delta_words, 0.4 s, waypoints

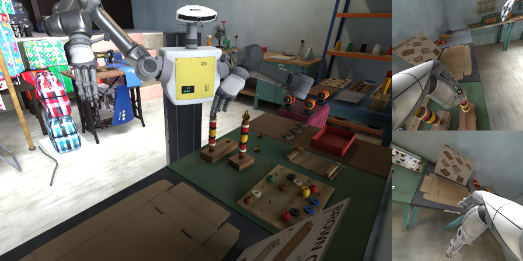R -338 227 741, 0 100 0, 34 0 -94, 104, tips 9 -10 133, 25 112 135, 7 113 135, -11 113 131. L 70 308 772, -34 93 13, 36 0 93, 5, tips 16 -35 134, 17 -65 135, 7 -48 68, -11 -46 60. Base. Camera 1305, 1 44 90, 100 -1 0

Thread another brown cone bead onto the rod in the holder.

R right 0 tipaway 0 L down 5 ccw 1 close 5t501488496i502512496m500501501r500501501 B500500500
